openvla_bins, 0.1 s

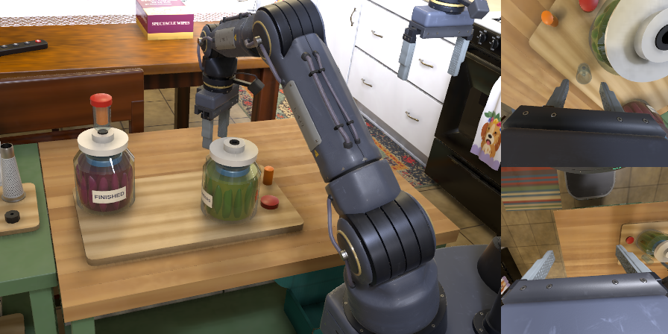R 344 -185 1086, -9 85 51, -92 13 -37, 110. L -79 -65 1259, -9 86 51, -47 41 -78, 55. Base. Camera 736, 9 -85 -51

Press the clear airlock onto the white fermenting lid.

128 128 128 128 128 128 255 128 130 128 128 128 128 127 128 128 128
